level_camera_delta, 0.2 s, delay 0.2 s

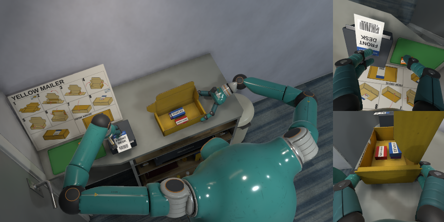R 96 1450 793, -84 40 -36, -40 -1 92, 104, tips 0 -61 146, 12 60 147, -12 61 147. L -305 1366 601, -9 98 15, -83 1 -55, 66, tips 0 42 146, 12 -42 147, -12 -41 147. Base. Camera 2332, -3 88 47, 100 4 0

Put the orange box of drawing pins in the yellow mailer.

R500500500500500500485t500527501i500476501m500478501 L409516508500493501501t500500500i500501500m500500500
